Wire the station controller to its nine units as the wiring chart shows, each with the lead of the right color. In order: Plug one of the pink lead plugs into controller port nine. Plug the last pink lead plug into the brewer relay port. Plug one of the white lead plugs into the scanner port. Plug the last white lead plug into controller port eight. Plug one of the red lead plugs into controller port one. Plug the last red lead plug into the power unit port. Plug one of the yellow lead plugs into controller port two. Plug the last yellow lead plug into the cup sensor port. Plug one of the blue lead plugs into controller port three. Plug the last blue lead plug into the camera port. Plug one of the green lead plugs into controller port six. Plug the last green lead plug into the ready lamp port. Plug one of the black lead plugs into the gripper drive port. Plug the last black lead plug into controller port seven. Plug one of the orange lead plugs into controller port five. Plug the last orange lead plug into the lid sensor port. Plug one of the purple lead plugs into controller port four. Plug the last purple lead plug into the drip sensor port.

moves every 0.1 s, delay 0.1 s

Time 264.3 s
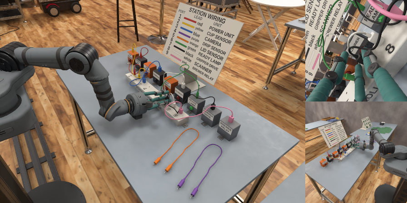C539 R516661455582518555548531418033e438592418

R481491487500500500512
R475478481
R474466477499500503500e477460483
R481467470497498511500
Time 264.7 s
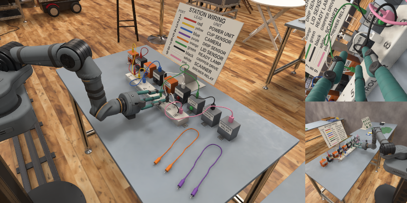C539 R507652447582520554546532417044e431581412

R489475465494496518500
R496486460492495522500
R499495461492495524500
R500499461491496524500
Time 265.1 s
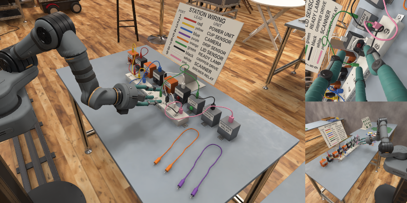C539 R503645432568549555541537417045e427558404

R501500460489498524500
R502502459488499523500
R502503459487500522500
R501505459486502521500
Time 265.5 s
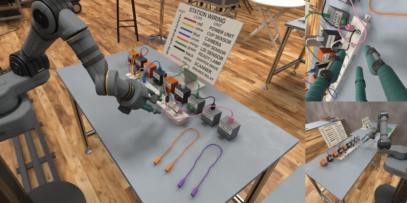C539 R503645417548574547531536412045e431549401

R501505459485503521500
R502506459484503520500
R502507459483504519500
R502508461482505518500
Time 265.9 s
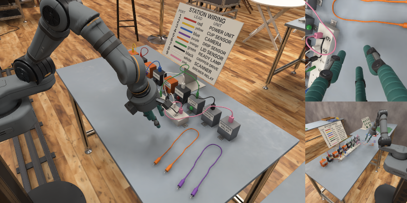C539 R503648400524593528518523405045e439546398

R501508462481505517500
R501508465482505515500
R501506468484504513500
R501505475488503510500
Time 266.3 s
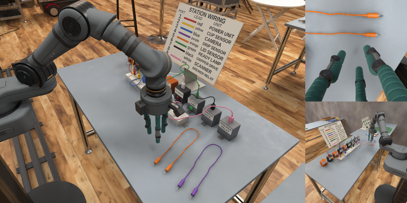C539 R504651382499600499507499400045e452554396

R501504483491502507500
R500502492495501504500
hold
hold
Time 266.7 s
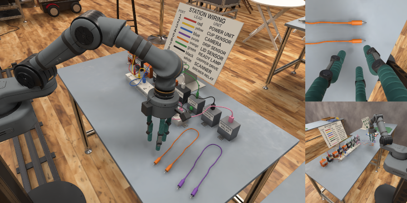C539 R504652378492599491505492400045e456558396

R500500500
R501502500500500500488
R504512498
R507523496500499500500
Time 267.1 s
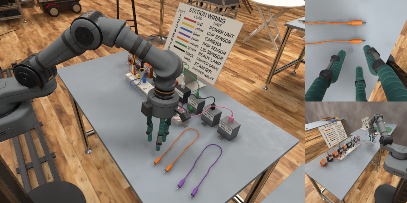C539 R504654377492599491505492400045e457560396

R508531495500498500500
R509533495499497499500
R506529496
R502524498
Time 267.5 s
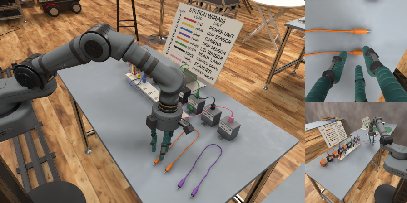C539 R507666375492599490508491401035e461567394

R500518498
R499513499
R499508500
R499505500500500500467
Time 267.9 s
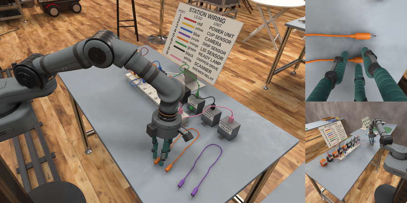C539 R507673375493599490508491401033e463571394

hold
hold
hold
hold
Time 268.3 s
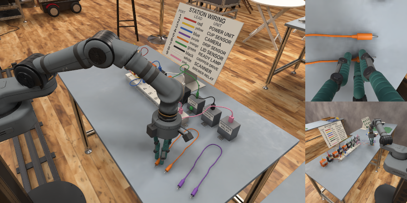C539 R508673375493599490508491401018e463572394

hold
hold
hold
hold
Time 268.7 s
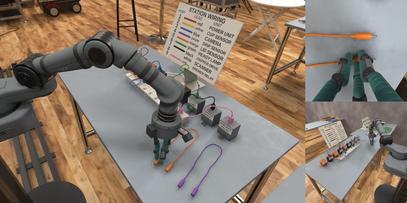C539 R507673375493599490508491401016e463572394

hold
R499489500
R499476503502500499500
R498465512507500494500
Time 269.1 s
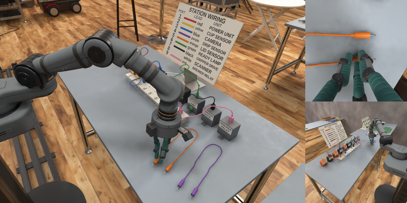C539 R507669375493599491508492401016e461568394

R495462522512501489500
R494467528516502486500
R493474532519502484500
R493480532520502484500
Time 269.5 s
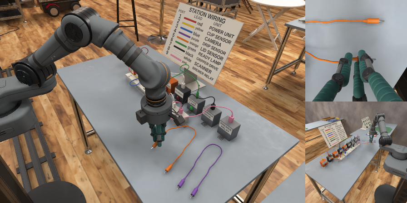C539 R505656385511599509507508401016e451556395

R493482532519502483500
R493483532519501483500e472490500
R493484533519501483500
R493485535520502483500
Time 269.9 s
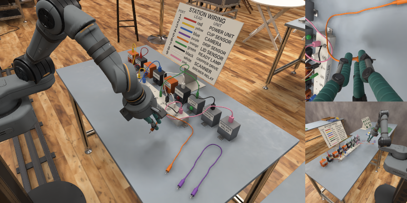C539 R502648398536587534510533406016e437547395

R492487536519503482500
R491488538518503482500
R490489542518503481500
R489491546517504481500
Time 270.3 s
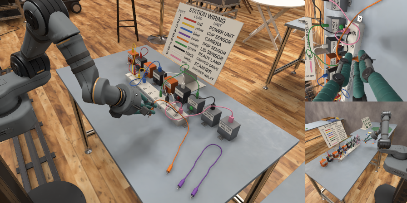C539 R498643415558562552517553417016e429548395

R487494550516505481500
R486498556514506482500
R486503559513507482500
R489510561511506485500
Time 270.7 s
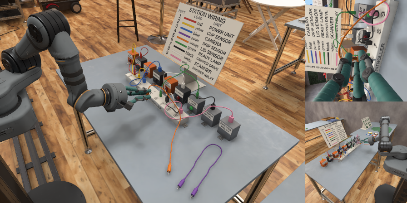C539 R492641441577527557529565430016e426563403

R495515560508505488500
R504520557504503493500
R512523551502501497500
R518520542501500499500
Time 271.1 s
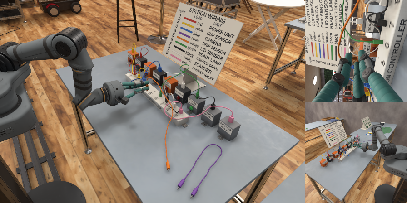C539 R493648462583513555533567434016e431578418

R520516534
R518510524
R515505516
R509502509
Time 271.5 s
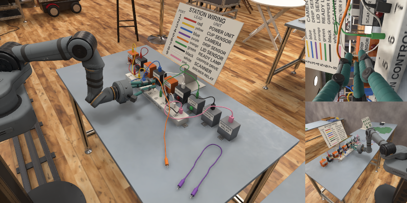C539 R502654474583512554533567434016e436587434

hold
Re495498500
hold
hold
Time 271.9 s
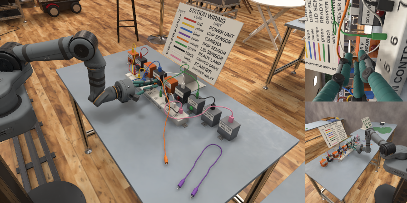C539 R502654475583513555533567434016e436587434

hold
hold
hold
R500500500
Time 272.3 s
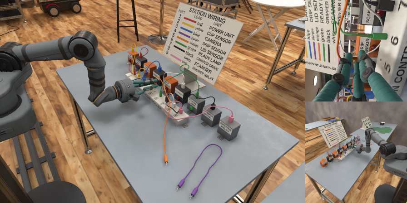C539 R502654475583513555533567434016e436586434

hold
R500501500498500499500
R499501501497500498500
R498502501496499497500
R499502500496499497500
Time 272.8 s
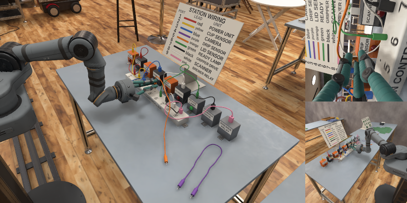C539 R502654475583513555534565433016e436587435

R500503499497500498500
R500505500
R500507500
R500509500
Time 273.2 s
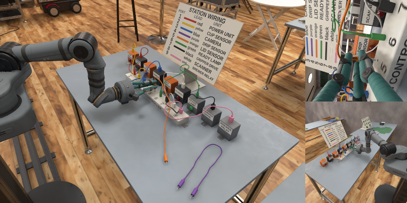C539 R502656475583513554537561430016e436588435

R500507500
hold
R500503500
hold
hold
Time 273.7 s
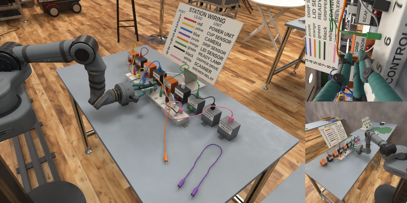C539 R502658475583512554537562430016e436591435

R500506500499500501500
R500511500499500502500
R501514500499500503500
R500515500499500503500
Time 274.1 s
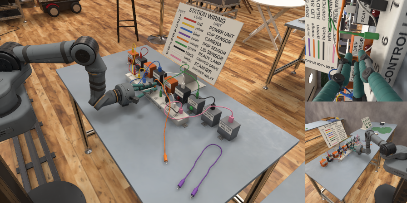C539 R502659475583512554537562431016e437592435

R500516500498500502500
R499513500497500500500
R500513501496500502500
R500513501495500504500
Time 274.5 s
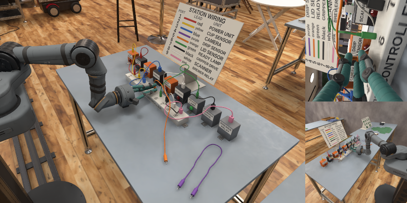C539 R502660475583510555538561431015e437595435

R500508500497500503500
R500501500499500502500
R500499500500500502500
hold
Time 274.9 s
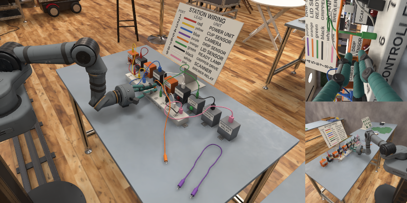C539 R502660475583512554537561430016e437593435

hold
R499499500500500500512
Re497500501
hold
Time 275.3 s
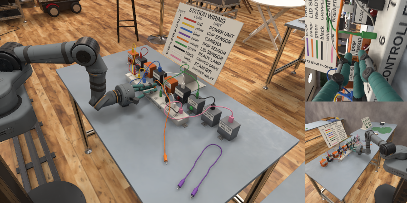C539 R502660475583513554536562430022e437592435

hold
R496499499
R487497493
R478488486500499500517
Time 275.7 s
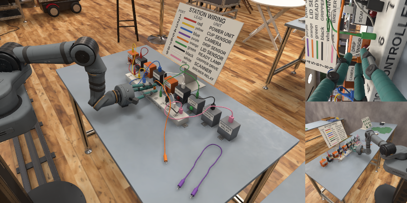C539 R500660474583513554536562430027e435592433

R473474480499499500500
R478466473497496502500
R491471465492490506500
R502480456487485509500e496444447
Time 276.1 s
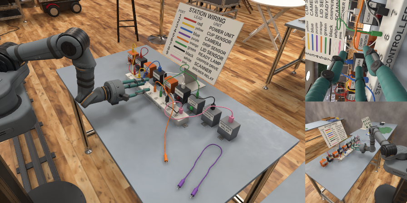C539 R491648463578520559538559429045e431575420

R507489453484483511500e497450455
R508495453483483512500e501459466
R509499454483484512500
R511500453482484511500
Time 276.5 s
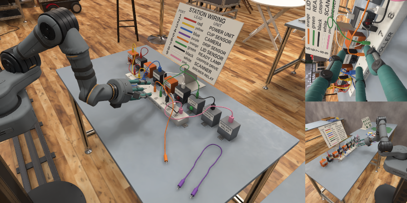C539 R493645444557547567547549426045e430556404

R512502452481485511500
R512502452480486511500
R511503454480488510500
R510504455479489510500
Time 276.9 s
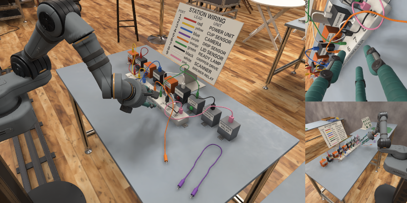C539 R498646424533573559555536425045e437549398

R509505455478490509500
R510506455477490508500
R510507456476491507500
R510507457476492507500
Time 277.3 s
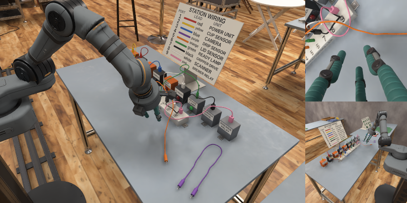C539 R502648404515593535563518425045e444550397

R510507458476493506500
R509507459477493506500
R508507462478493505500
R507506468481494505500
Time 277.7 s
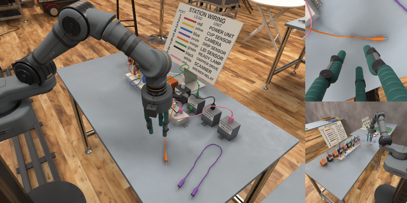C539 R506650386505600503570499429045e451554398

R506504477485496504500
R504503485490497502500
R500502494
hold
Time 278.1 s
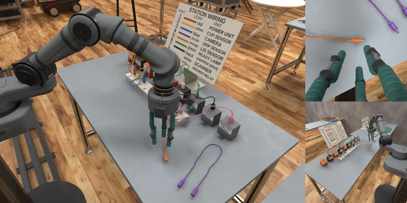C539 R508651379501599488573491433045e454557399

hold
R500501501
R502505501500500501496
R506516502
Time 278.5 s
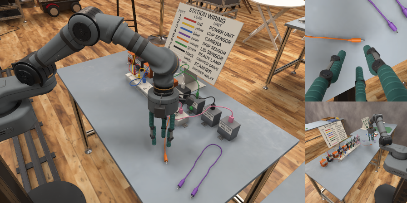C539 R508652379501599488573491433045e454557399

R510526503
R512532503
R511532502
R507529500
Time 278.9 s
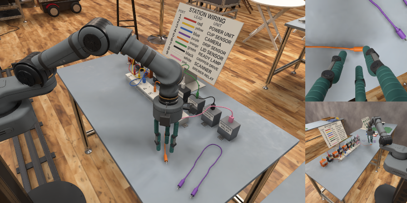C539 R513665380500599488574492433041e461567399

R504524499
R501518499
R501511499500500499495
R500505500
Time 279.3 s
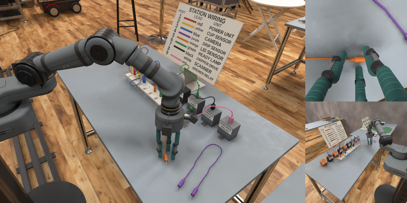C539 R514672380500599488574492433041e463572398

hold
hold
hold
R498503499
R497504498499500501464
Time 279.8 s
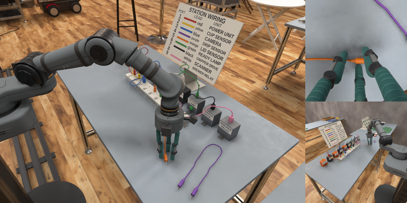C539 R514673380501599488574491433036e463572398

hold
R497504498500500501500
R497504497
hold
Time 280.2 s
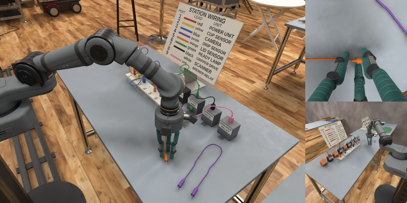C539 R514673380501599489573492433021e462572398

hold
hold
hold
hold
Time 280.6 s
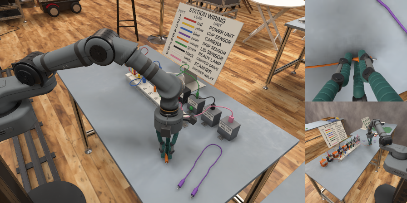C539 R513673380501599489573492433016e463572398

hold
hold
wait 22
R499490498
R499476499
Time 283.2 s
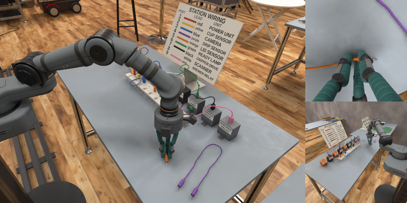C539 R513674380501599488573492433016e463572398

R498460507502501499500
R494452515505503498500
R487453528509506496500
R481459540514508494500
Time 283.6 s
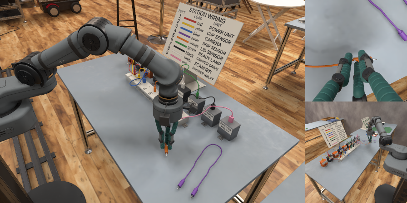C539 R512658382503600491572492431016e457562400

R477466550518509492500
R474473554520510491500
R474478556520510490500
R474479556521510490500
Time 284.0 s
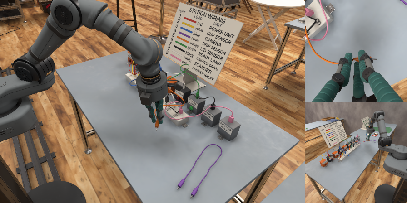C539 R502642405518597517560503420016e435543407

R473480557521510491500e456483518
R473482557521511491500
R473484559521511490500
R473487558521510489500
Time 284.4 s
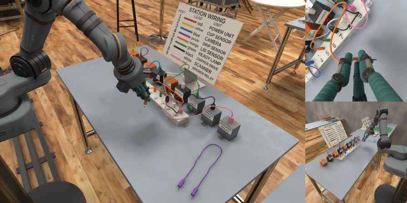C539 R492635427535586538550517415016e421538414

R473491557521510490500
R473494557522511490500
R473498557522511489500
R474499556521511489500
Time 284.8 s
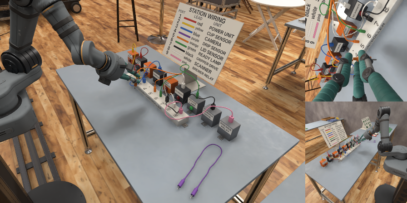C539 R480631452554564555541537417016e407536422

R475500555520512489500
R477502555520512489500
R483505556518511490500
R491507558516509491500
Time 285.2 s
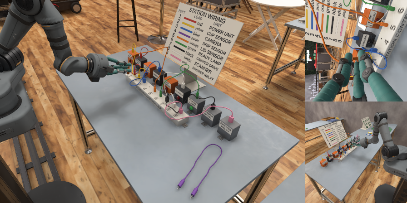C539 R469631477573535559535556425016e405547433

R503509560513507493500
R514511560509505495500
R526512557505503497500
R534513552
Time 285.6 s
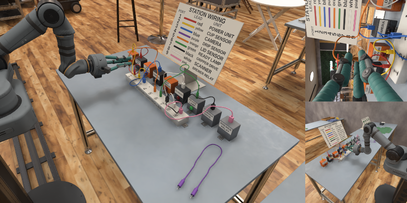C539 R471636504582514555534566433016e407568463

R537513548501500500500
R536513544
R532511537e507520514
R528508530e505516508
